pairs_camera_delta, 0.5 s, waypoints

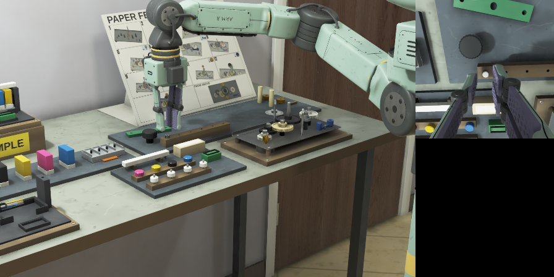R -93 -39 1583, 0 94 33, 80 -20 57, 22. Base. Camera 570, 1 -94 -34

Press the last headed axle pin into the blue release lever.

position x=+0 y=+13 z=+5 rotation rx=+0.0 ry=+0.0 rz=+0.2
